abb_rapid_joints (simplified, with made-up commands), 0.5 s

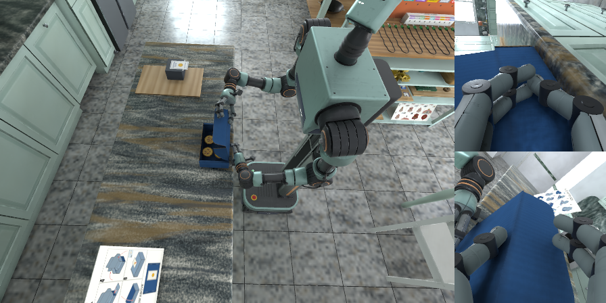R joints -6 8 111 87 -83 -33, 408 -39 1121, 11 98 -15, 65 4 76, 48, tips 0 -33 146, 12 32 147, -12 32 147. L joints -18 -2 95 71 -73 -98, 355 11 931, 23 -92 -33, -8 32 -94, 0, tips 0 5 144, 12 -3 146, -12 -4 146. Torso joints 871. Base. Camera 413 538 1910, -2 -45 -89, -100 -2 3
T_ROB_R: MoveAbsJ [-5.6,7.5,111.3,87.0,-83.3,-33.1], v10, fine, tool0;
T_ROB_R: g_MoveTo 48.3;
T_ROB_R: Set_thumb [0.0,-33.5,145.7];
T_ROB_R: Set_index [11.5,32.2,146.6];
T_ROB_R: Set_middle [-11.5,31.7,146.9];
T_ROB_L: MoveAbsJ [-17.9,-2.1,95.4,71.4,-73.1,-97.6], v10, fine, tool0;
T_ROB_L: g_MoveTo 0.0;
T_ROB_L: Set_thumb [0.0,5.4,144.1];
T_ROB_L: Set_index [11.5,-3.0,146.0];
T_ROB_L: Set_middle [-11.5,-3.8,145.5];
Set_torso [871.0];
Set_base [0.0,0.0,0.0];

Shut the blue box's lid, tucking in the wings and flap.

T_ROB_R: MoveAbsJ [-4.8,7.5,109.7,86.8,-83.8,-31.9], v20, fine, tool0;
T_ROB_R: g_MoveTo 48.4;
T_ROB_R: Set_thumb [0.0,-33.8,145.8];
T_ROB_R: Set_index [11.5,32.5,146.6];
T_ROB_R: Set_middle [-11.5,31.9,147.0];
T_ROB_L: MoveAbsJ [-17.3,-2.9,95.0,70.5,-73.2,-97.4], v20, fine, tool0;
T_ROB_L: Set_thumb [0.0,5.7,143.6];
T_ROB_L: Set_index [11.5,-2.5,145.7];
T_ROB_L: Set_middle [-11.5,-2.7,145.5];
Set_base [0.1,0.0,0.0];
